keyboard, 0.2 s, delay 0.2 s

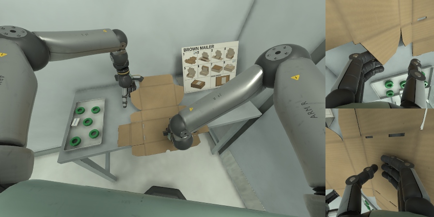R 47 593 347, -10 75 65, 12 66 -74, 7, tips 0 -13 145, 23 11 147, 0 11 146, -23 11 147. L -191 521 516, 2 100 -7, -16 -7 -99, 62, tips 0 85 141, 23 5 136, 0 5 136, -23 5 136. Base. Camera 617, 0 78 63, 100 0 0

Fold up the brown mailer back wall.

R> z13 L> d1 r2 s1 e1 x1 index 0 1 2
